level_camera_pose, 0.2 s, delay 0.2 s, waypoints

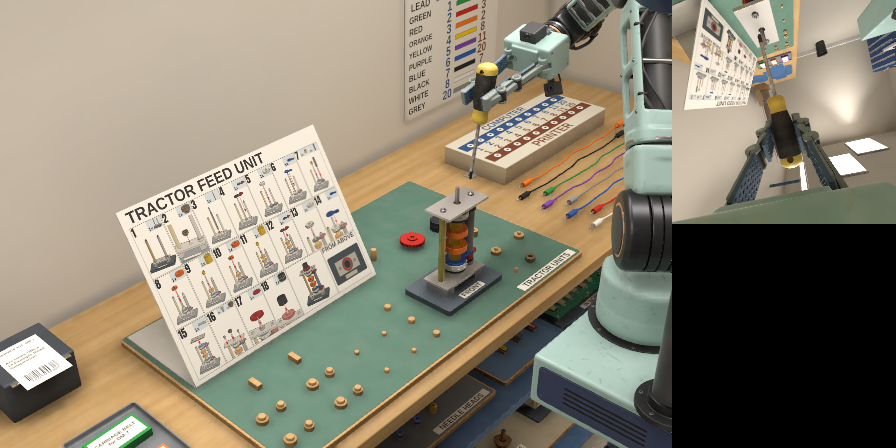R 218 579 1355, -71 22 -67, 69 0 -72, 30. Base. Camera 1748, -2 52 86, 100 4 0
R555645589429522433569500428030 B500500500

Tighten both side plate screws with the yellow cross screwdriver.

R554646588434525430573500431000
